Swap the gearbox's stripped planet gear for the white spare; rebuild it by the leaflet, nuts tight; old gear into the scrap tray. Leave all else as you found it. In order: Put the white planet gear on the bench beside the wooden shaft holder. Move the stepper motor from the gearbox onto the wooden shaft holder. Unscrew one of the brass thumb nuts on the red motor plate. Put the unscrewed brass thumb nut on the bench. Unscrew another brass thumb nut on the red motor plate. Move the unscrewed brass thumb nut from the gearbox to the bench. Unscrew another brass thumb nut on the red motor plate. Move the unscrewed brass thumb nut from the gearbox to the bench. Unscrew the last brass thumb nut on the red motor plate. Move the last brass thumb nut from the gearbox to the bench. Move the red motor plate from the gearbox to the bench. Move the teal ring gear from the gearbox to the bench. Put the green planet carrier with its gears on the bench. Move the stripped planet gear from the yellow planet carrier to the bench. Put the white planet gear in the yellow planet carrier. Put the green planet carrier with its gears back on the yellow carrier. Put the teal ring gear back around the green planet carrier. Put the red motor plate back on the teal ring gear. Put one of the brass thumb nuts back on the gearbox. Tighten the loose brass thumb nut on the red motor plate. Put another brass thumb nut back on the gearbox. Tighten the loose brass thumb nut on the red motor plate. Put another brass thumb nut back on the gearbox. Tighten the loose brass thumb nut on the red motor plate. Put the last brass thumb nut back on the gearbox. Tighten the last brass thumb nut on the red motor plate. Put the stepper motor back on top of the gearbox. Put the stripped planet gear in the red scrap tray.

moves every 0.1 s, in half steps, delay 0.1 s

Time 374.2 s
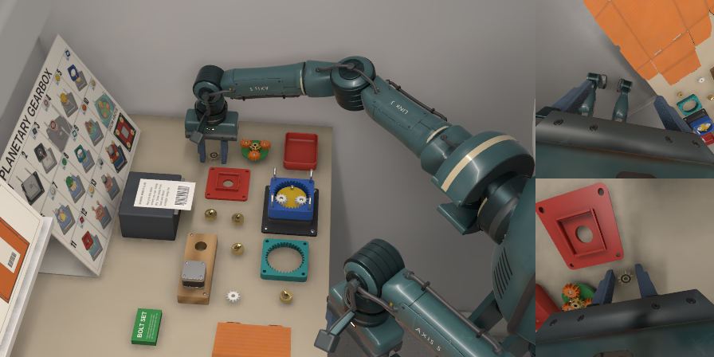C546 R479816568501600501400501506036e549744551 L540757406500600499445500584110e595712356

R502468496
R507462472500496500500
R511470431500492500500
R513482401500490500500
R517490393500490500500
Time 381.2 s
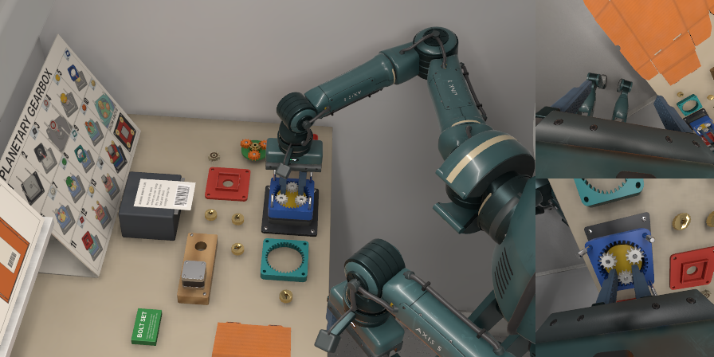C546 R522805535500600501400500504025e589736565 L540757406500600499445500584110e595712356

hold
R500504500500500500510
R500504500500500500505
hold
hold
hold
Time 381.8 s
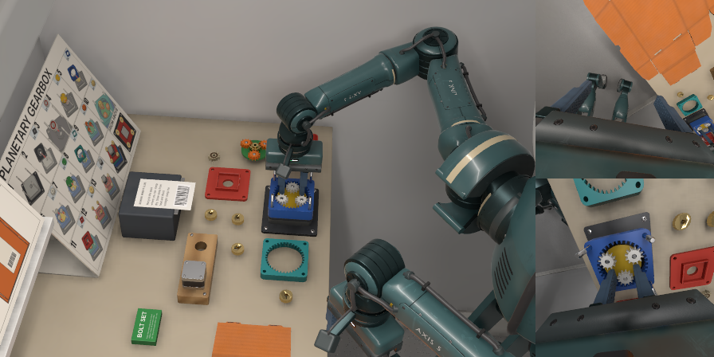C546 R521805535500600501400500504030e589736565 L540757406500600499445500584110e595712356

hold
R500492500
R500476500
R500462500
R502460500
R500470500
R500486500
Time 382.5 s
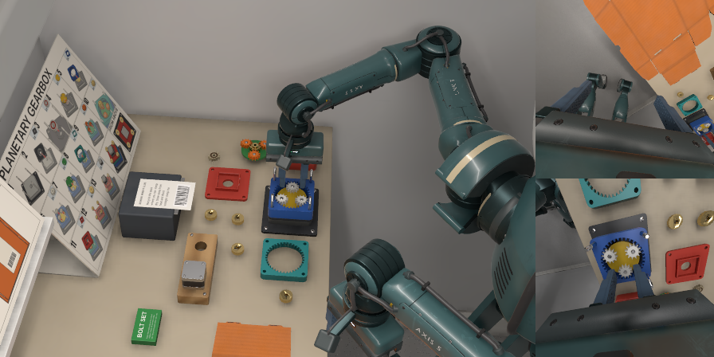C546 R522798535500600501400500504030e590736565 L540757406500600499445500584110e595712356

hold
hold
R498484504500510500540e500506500
R493468514500524500540e500506500
R482466539500542500540e498502500
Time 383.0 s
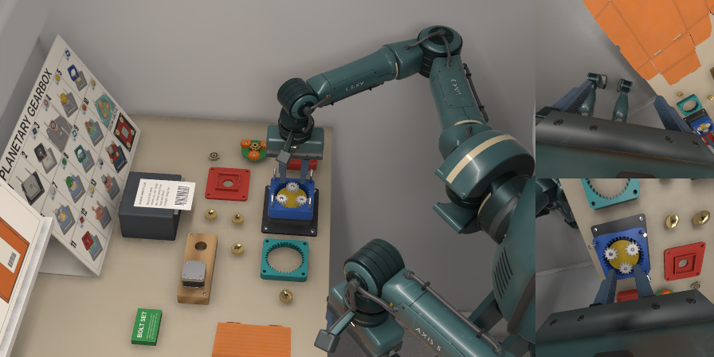C546 R521795536500600501400500507034e590736565 L540757406500600499445500584110e595712356

R471478563500556500500e490498498
R464502578500560500500e486500499
R460526582500558500500
R460538584502558500500
R462542584502558500500
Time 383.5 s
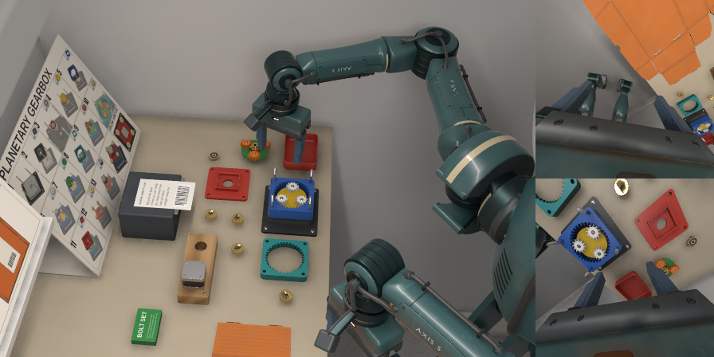C546 R514793552501600500415501552074e587736565 L540757406500600499445500584110e595712356

R462540582502556500500
R464538576502552502500e460512494
R471530559502542502500e468512494
R480520539500528502500e478508495
R491510520502514500500e488502497
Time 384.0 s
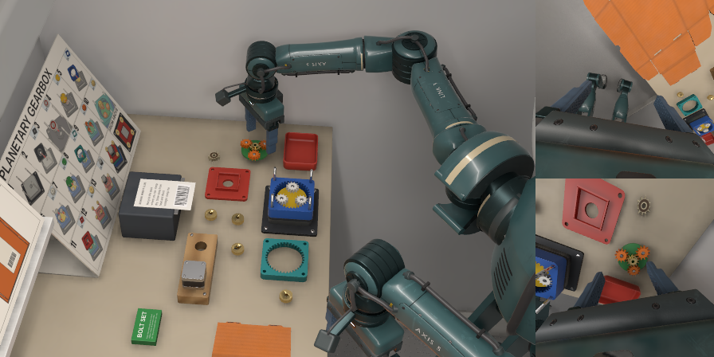C546 R504803572501600500449500586074e578738564 L540757406500600499445500584110e595712356

Re498504500
hold
hold
R500502500500500500500
R500502500
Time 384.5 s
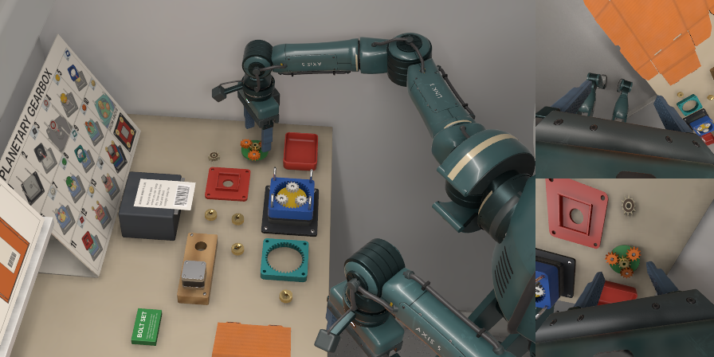C546 R503804575501600501455500589074e576739563 L540757406500600499445500584110e595712356

R502518502
R502536502
R500542502
R500538500
R500524500500500502500
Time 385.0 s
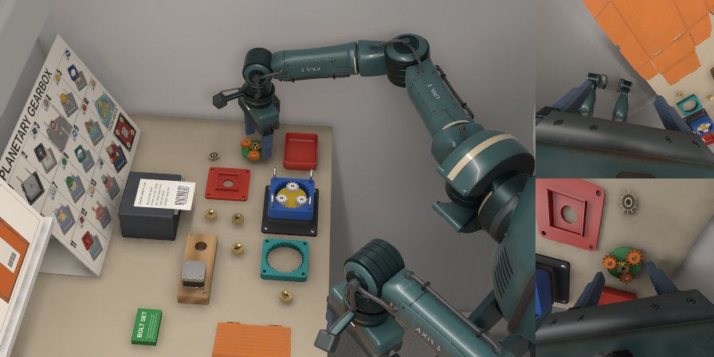C546 R503810575501600501455500589074e575739563 L540757406500600499445500584110e595712356

hold
hold
R500500498500500500476
hold
R500500500
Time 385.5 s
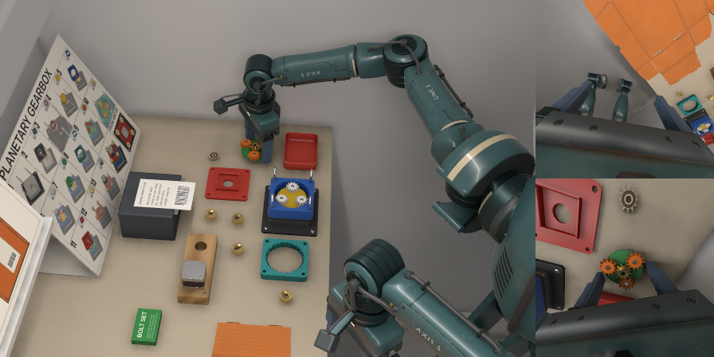C546 R503813575501600501455500589074e575739563 L540757406500600499445500584110e595712356

hold
hold
hold
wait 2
R500480500
R502458496500498500500
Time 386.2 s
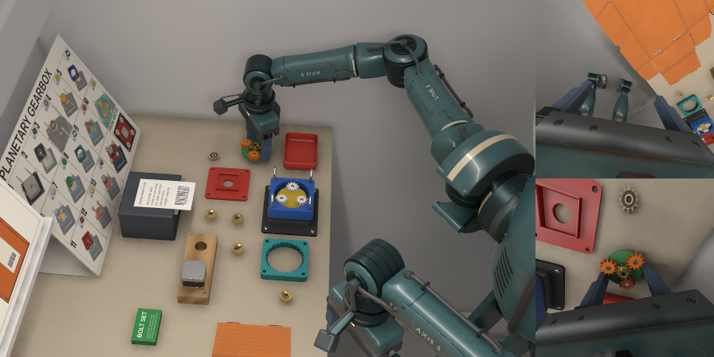C546 R503813575501600501455500589061e575739563 L540757406500600499445500584110e595712356

R507436484500488500500
R515422469500476500500
R522420451500464500500e532494506
R527426439498454498500
R531430432498450498500
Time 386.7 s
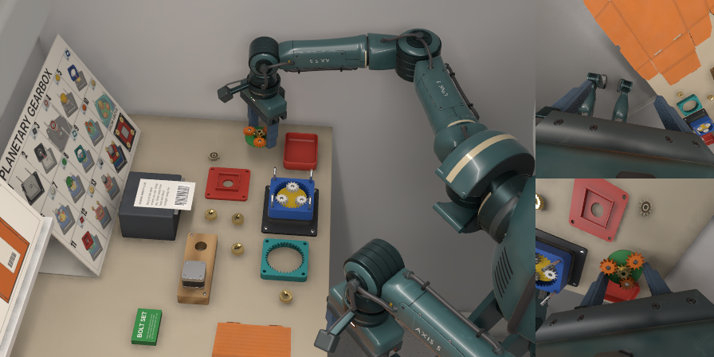C546 R506797569500600501441499581061e581737564 L540757406500600499445500584110e595712356

R533436428498448498500
R534450420500450500500
R536470412500452500500e514502501
R538496410498454498500e510508502
R536520416498456498500e508508502
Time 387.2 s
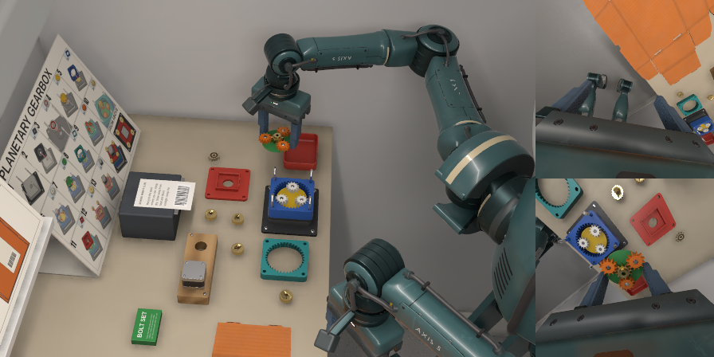C546 R515782548500600502411499546061e588735565 L540757406500600499445500584110e595712356

R527552439498458500500
R516576461498460500500
R509570482500470498500
R504550490500480500500
R502524496
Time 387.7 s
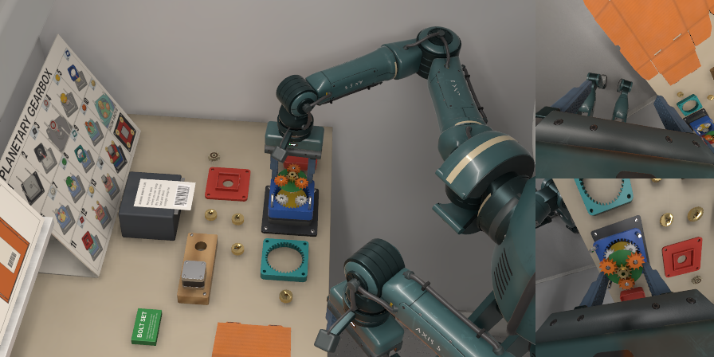C546 R521795534500600501401500511061e589736565 L540757406500600499445500584110e595712356

R500506498500496500500
R500500500
hold
hold
R500506502
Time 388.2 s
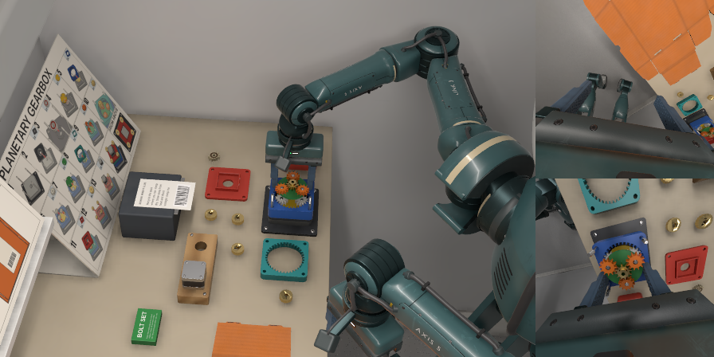C546 R521798534500600501400500506061e589736565 L540757406500600499445500584110e595712356

R498512502
R498516500
R500514498
R502510500
hold
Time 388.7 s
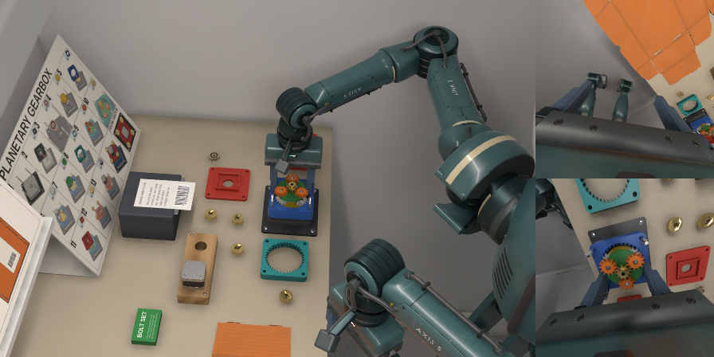C546 R521801534500600501400500506061e588736565 L540757406500600499445500584110e595712356

hold
R500506500
R500504500
R498504498500488500500e498508500
R498504498500478500500
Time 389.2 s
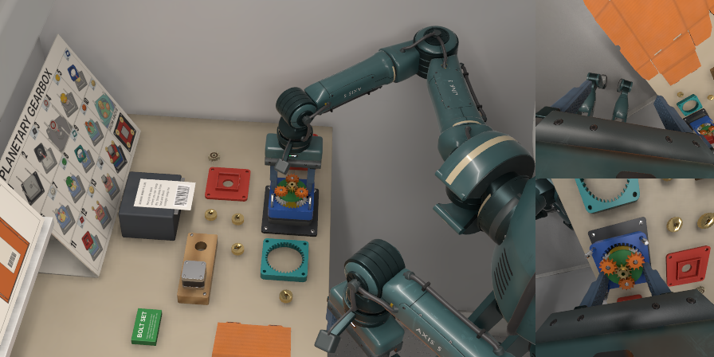C546 R521801534500600501400500505061e588736565 L540757406500600499445500584110e595712356

R500504498500478500500
R500504498500484500500
R502504500500496500500
R502504500498508500500
R502504500498520498500
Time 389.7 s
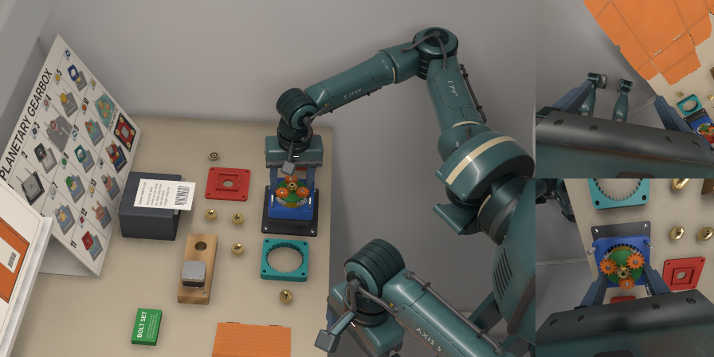C546 R521800533500600501400500493061e588736565 L540757406500600499445500584110e595712356

R504504502500526498500
R504504502500530500500
R502502502500530500500
R502498500500522500500e500504500
R500498500500514500500
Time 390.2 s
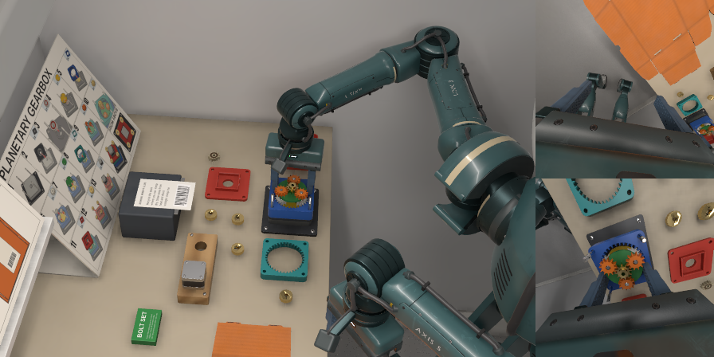C546 R522801534500600501401500517061e589736565 L540757406500600499445500584110e595712356

R498500500500502500500
R498500500500492500500
R498500498500482500500
R500498498500476500500
R500498500500482500500
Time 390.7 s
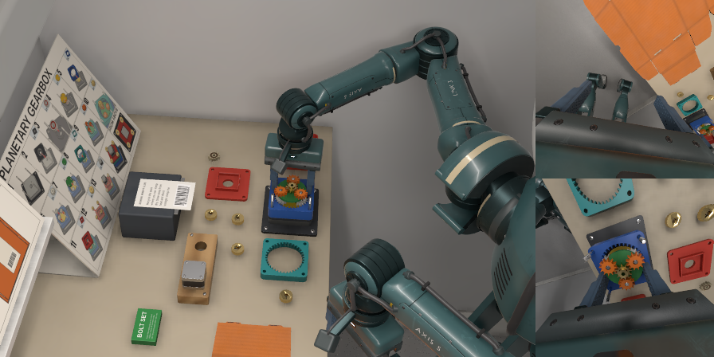C546 R521801534500600501401500512061e588736565 L540757406500600499445500584110e595712356

hold
hold
R500500500
hold
hold
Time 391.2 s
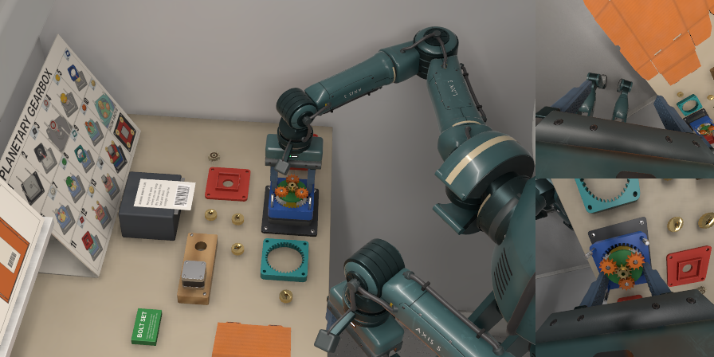C546 R521801534500600501400500506061e588736565 L540757406500600499445500584110e595712356

R500504500
R500506500
hold
hold
R500500500
R500504500
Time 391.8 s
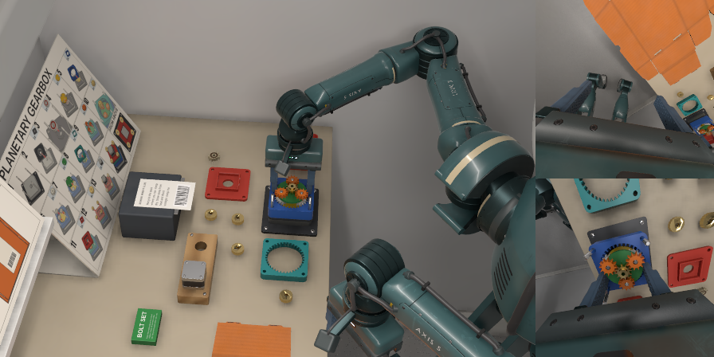C546 R521802534500600501400500506061e588736565 L540757406500600499445500584110e595712356

R500508500500498500500
hold
hold
hold
R500502500500500500514
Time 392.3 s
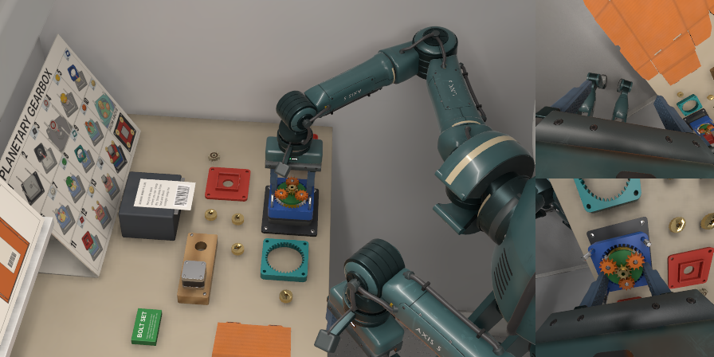C546 R521803534500600501400500506061e588736565 L540757406500600499445500584110e595712356

hold
hold
hold
R502494498
R500478494
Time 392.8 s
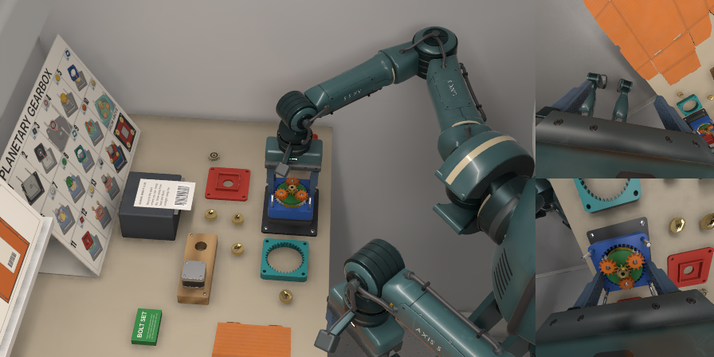C546 R521803534500600501400500506075e588736565 L540757406500600499445500584110e595712356

R497456480500500500532e494506500
R496440458e480510499
R495450438
R492480420
R492514414
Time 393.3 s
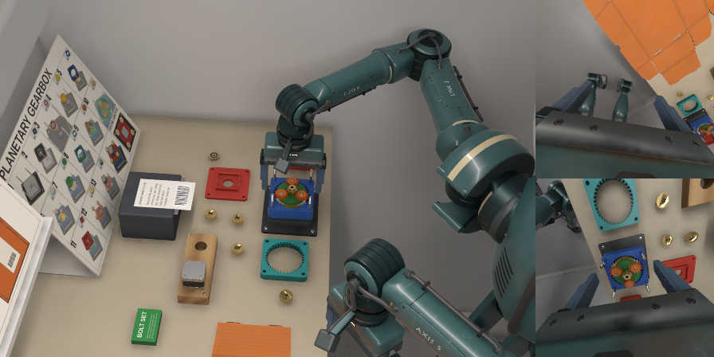C546 R520791523500600501400500506100e584737565 L540757406500600499445500584110e595712356

R492540416
R492556424
R493560430
R495550440
R496536456
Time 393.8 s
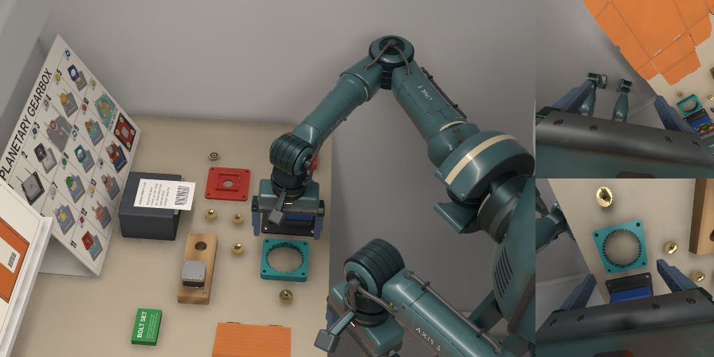C546 R518803502500600501400500506107e567738560 L540757406500600499445500584110e595712356

R497522474
hold
R500500498
hold
hold
R500516500
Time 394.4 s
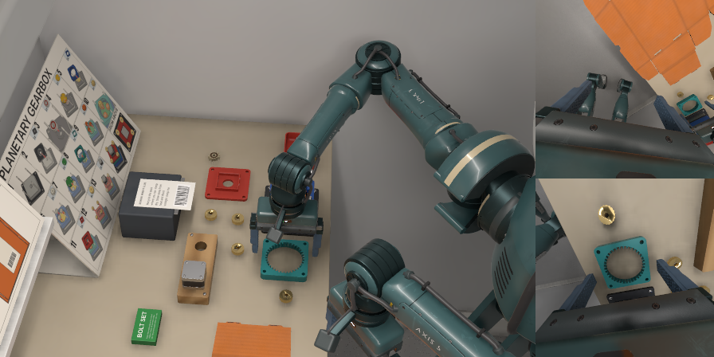C546 R518807498500600501400500506107e561739558 L540757406500600499445500584110e595712356

R502532500
R502538500
R500534500
R500520500
R500506500
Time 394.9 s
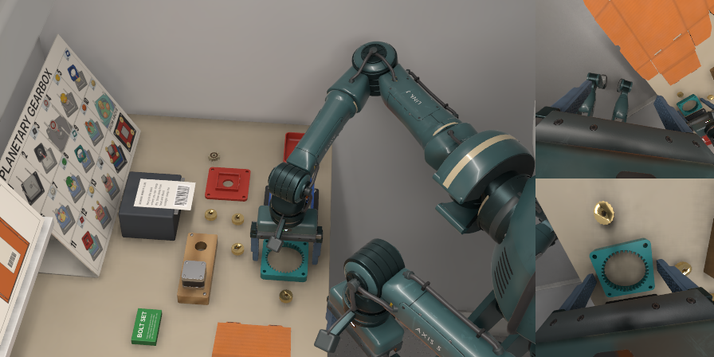C546 R518814498500600501400500505107e559740557 L540757406500600499445500584110e595712356

hold
R500500500500500500475
hold
hold
hold
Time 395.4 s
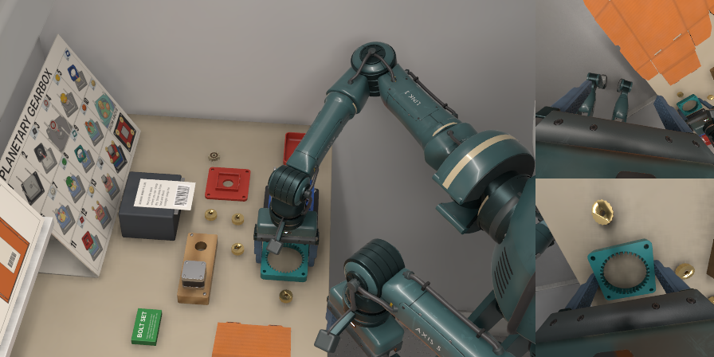C546 R518815498500600501400500505092e559740557 L540757406500600499445500584110e595712356

hold
hold
R500482502
R500462508
R503438520e531498515
R506422534e543500520
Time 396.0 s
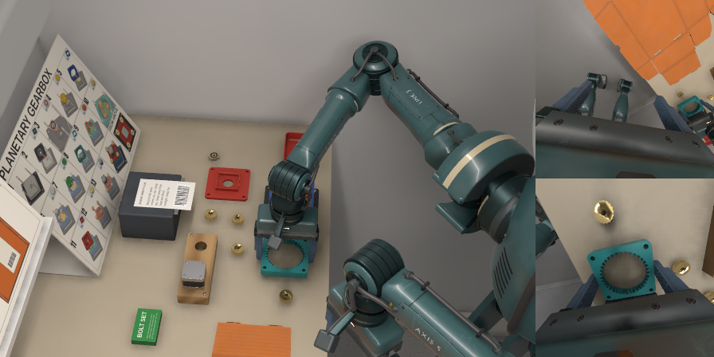C546 R518811498500600501400500505092e560739558 L540757406500600499445500584110e595712356

R504416544
R505420554
R507440570
R508462582
R508484590e565498515
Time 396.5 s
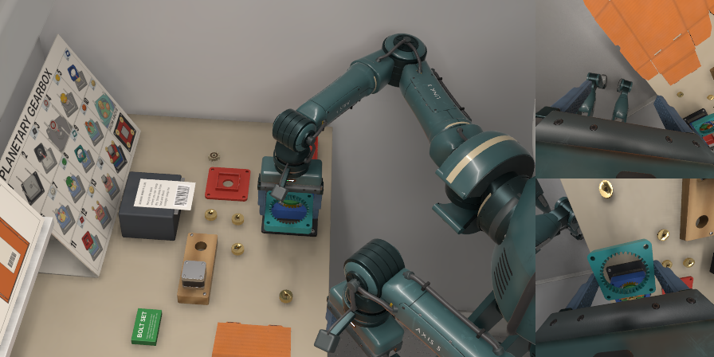C546 R519791512500600501400500506092e574738563 L540757406500600499445500584110e595712356

R508498588e561500511
R507508568
R504512544
R501510522
hold
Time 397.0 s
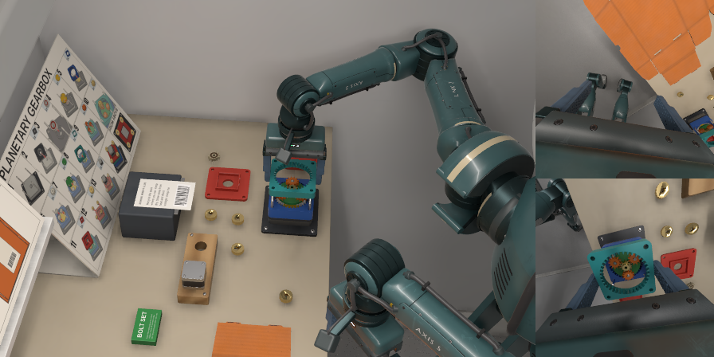C546 R521791531500600501400500506092e588737565 L540757406500600499445500584110e595712356

hold
hold
R500504500
R500510500
R500512500
R500512500
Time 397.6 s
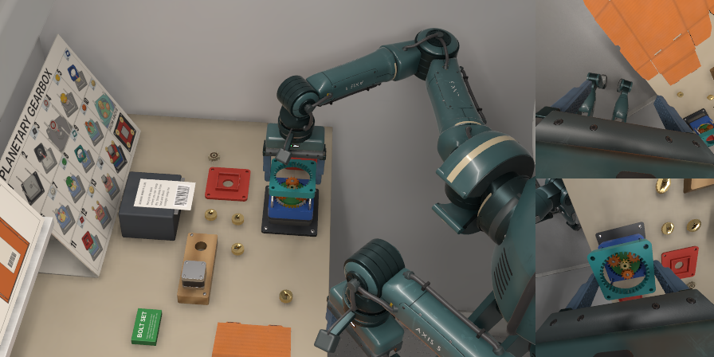C546 R521792532500600501400500506092e588737565 L540757406500600499445500584110e595712356

hold
hold
hold
R500510498
R500520500
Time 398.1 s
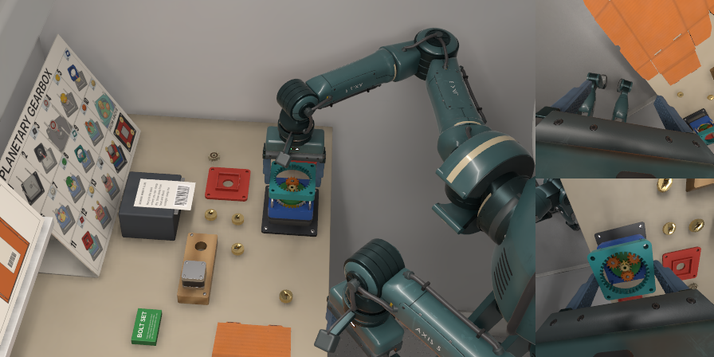C546 R521794532500600501400500506092e588737565 L540757406500600499445500584110e595712356

R500526500
R500522500
R500514500
hold
hold
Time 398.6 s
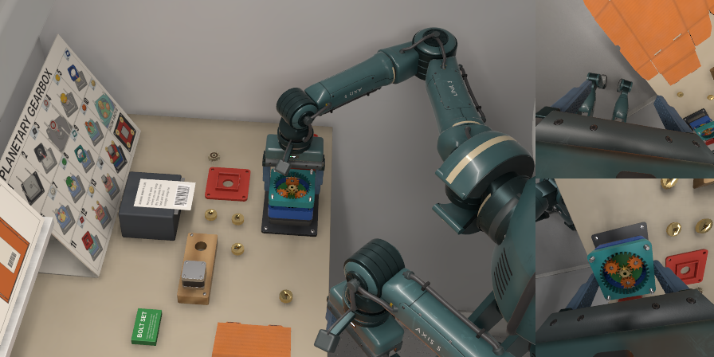C546 R521799532500600501400500506092e588737565 L540757406500600499445500584110e595712356

hold
R500510500
R500518500
R500514500
hold
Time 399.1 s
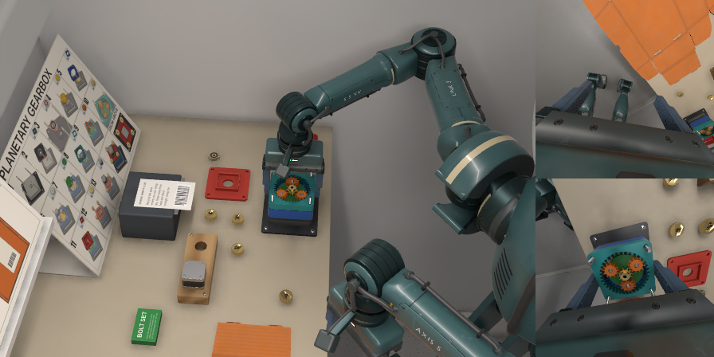C546 R521802532500600501400500506092e587736565 L540757406500600499445500584110e595712356

hold
R500502500500502500513
hold
hold
hold
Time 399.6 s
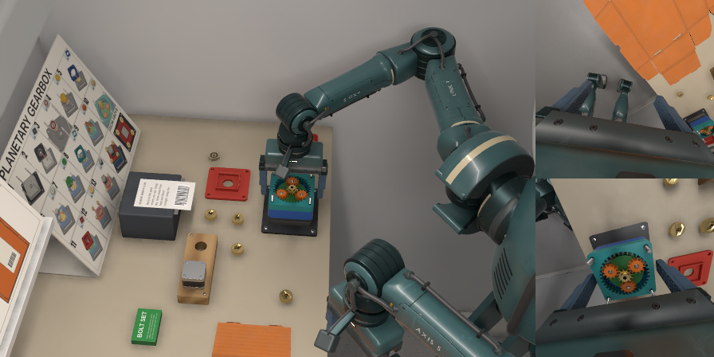C546 R521802532500600501400500506105e587736565 L540757406500600499445500584110e595712356

R500496500
R498478502e500510500
R490458504500498500460
R465446518
R440446533
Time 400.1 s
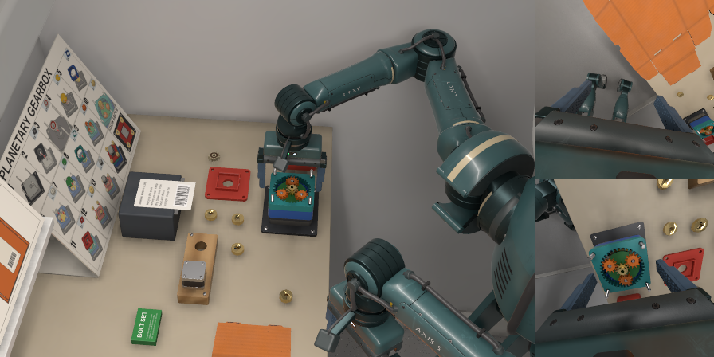C546 R520796533500600501400500506100e587738565 L540757406500600499445500584110e595712356

R420458544
R410478548
R410506548
R418534546
R436566537
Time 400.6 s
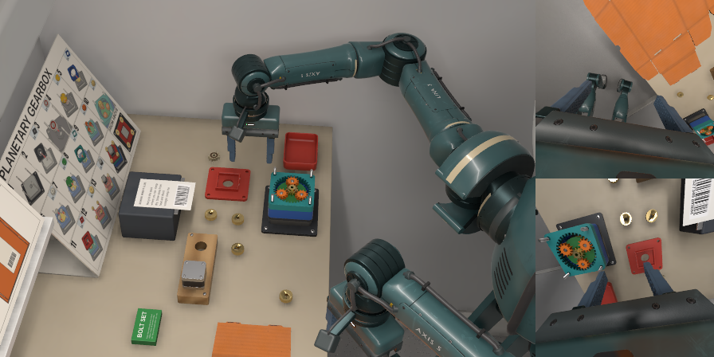C546 R498790545501600501400501506065e572738562 L540757406500600499445500584110e595712356

R453584526
R469574520
R479554513
R490528506
hold
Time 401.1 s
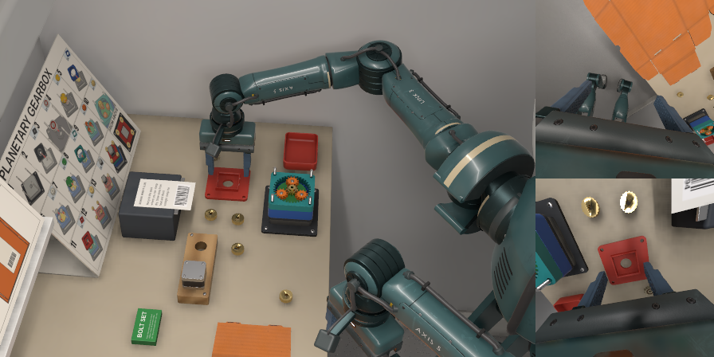C546 R488807550501600501400501506065e561739558 L540757406500600499445500584110e595712356

hold
hold
R498514500
R498526500
R498530500
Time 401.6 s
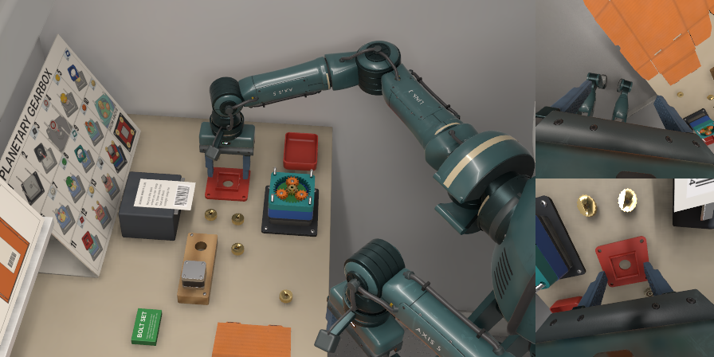C546 R488810550501600501400500505065e561740558 L540757406500600499445500584110e595712356

R498526500
R500516500
R500506500
hold
R500500500500500500474
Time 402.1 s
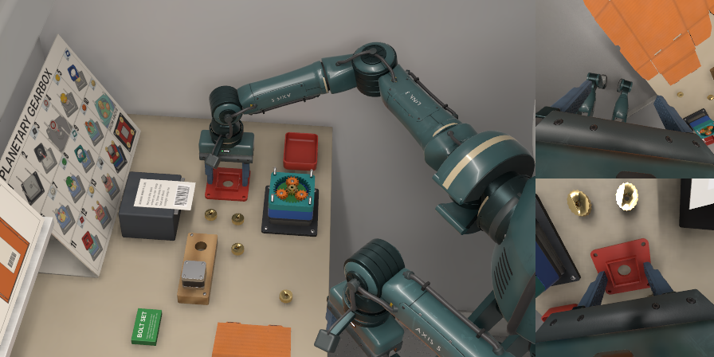C546 R487814550501600501400500505065e559740557 L540757406500600499445500584110e595712356

hold
hold
hold
hold
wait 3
R504480498e508502506
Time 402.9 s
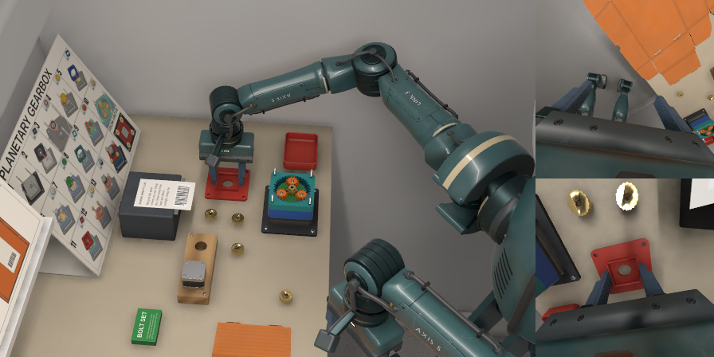C546 R487814550501600501400501505048e559740557 L540757406500600499445500584110e595712356

R510458496e518500509
R523436489e529498515
R537420480
R547414474
R555420471
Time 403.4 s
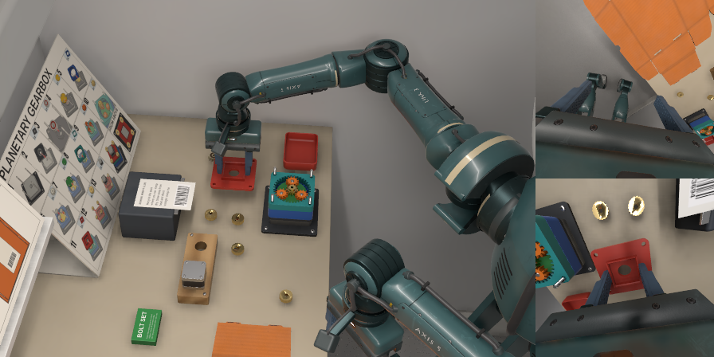C546 R492801548500600501400500506048e566739560 L540757406500600499445500584110e595712356

R568442463
R582468456e561496517
R588488452e563500515
R584500454e559498511
R564510463e546496508
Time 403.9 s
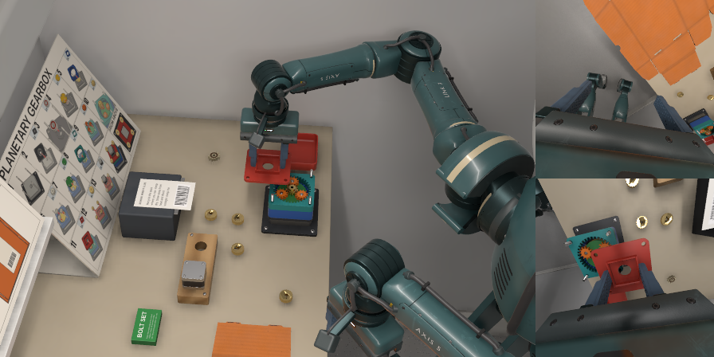C546 R511788537499600502400499506048e581738564 L540757406500600499445500584110e595712356

R543514476e526500503
R521510489
R506504496
hold
R500500500
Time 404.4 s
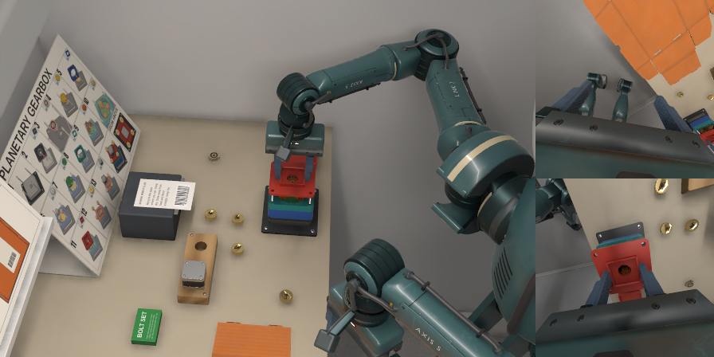C546 R521790532500600501400500506048e588737565 L540757406500600499445500584110e595712356

hold
R500504500
R500510500
R500512502
R500510502
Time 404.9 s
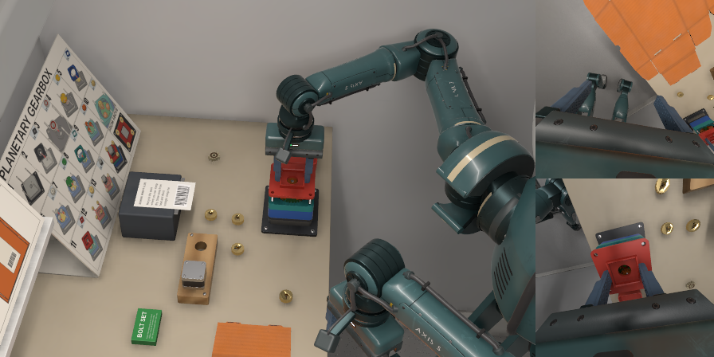C546 R521792532500600501400500506048e588737565 L540757406500600499445500584110e595712356

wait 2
R500500500
hold
R500502500
R500508500
R500514500
R500518500
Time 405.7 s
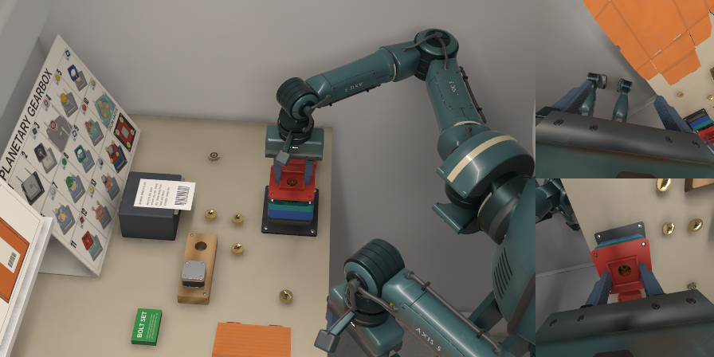C546 R521794532500600501400500506048e588737565 L540757406500600499445500584110e595712356

R500518500
R500510500
hold
hold
R500502500500500500514
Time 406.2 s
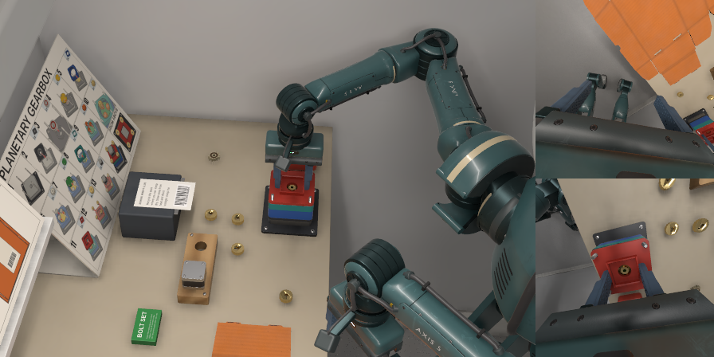C546 R521797532500600501400500506048e588737565 L540757406500600499445500584110e595712356

hold
hold
hold
R498488500500504500500
R494468498500508500500
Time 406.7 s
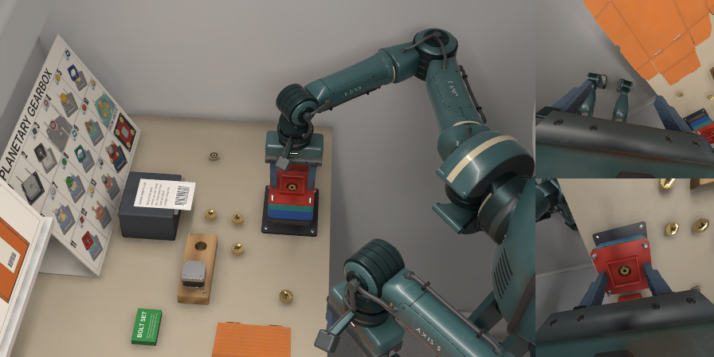C546 R521797532500600501400500506062e588737565 L540757406500600499445500584110e595712356

R476456495500530500474
R446458493500568500500e446508493
R419474490500594500500e419508484
R403492487500600500500e407510476
R403520487502598500500
